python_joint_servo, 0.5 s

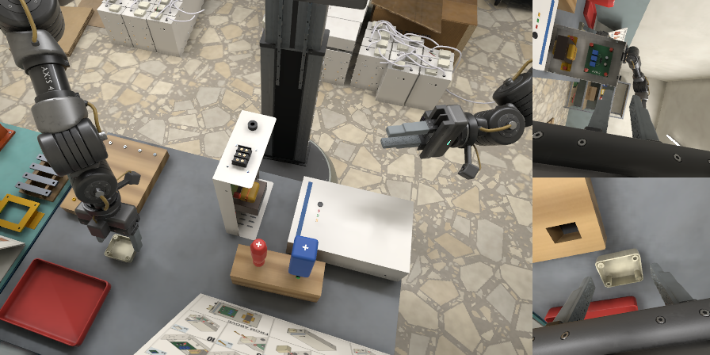R joints 81 22 -119 64 -48 -4 138, 654 -262 44, 23 -1 -97, 2 100 -1, 79. L joints 58 78 -110 117 24 37 -34, 400 266 259, 33 -94 -1, 1 0 100, 26. Torso joints 880. Base. Camera 849 121 794, -50 -11 -86, -22 98 0
right.servo_j([1.418, 0.378, -2.082, 1.124, -0.842, -0.077, 2.410])
right.gripper.move(0.079)
left.servo_j([1.013, 1.365, -1.917, 2.034, 0.412, 0.648, -0.586])
left.gripper.move(0.026)
torso.move(0.880)
base.move(0.000, 0.000, 0.000)

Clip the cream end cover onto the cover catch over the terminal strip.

right.servo_j([1.373, 0.364, -2.083, 1.069, -0.799, -0.081, 2.380])
